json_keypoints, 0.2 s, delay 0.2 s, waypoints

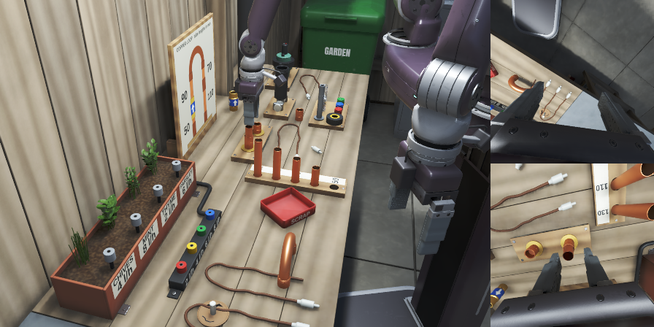R 447 -299 133, 0 0 -100, 40 92 0, 40. L 300 379 289, 1 0 -100, 0 100 0, 94. Base. Camera 628 869 744, -12 -83 -55, -99 14 0
{"right": {"points": [447.8, -298.5, 253.0, 435.2, -326.5, 133.1, 459.5, -271.2, 132.9]}, "left": {"points": [299.8, 379.1, 408.8, 300.4, 436.4, 288.9, 300.4, 322.4, 288.6]}, "base": [0.0, 0.0, 0.000]}

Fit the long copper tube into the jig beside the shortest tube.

{"right": {"points": [419.4, -213.6, 283.0, 406.4, -241.8, 163.2, 430.9, -186.5, 162.8]}, "left": {"points": [301.4, 379.2, 408.5, 301.3, 436.2, 288.5, 301.3, 322.2, 288.5]}, "base": [0.0, 0.1, 0.000]}
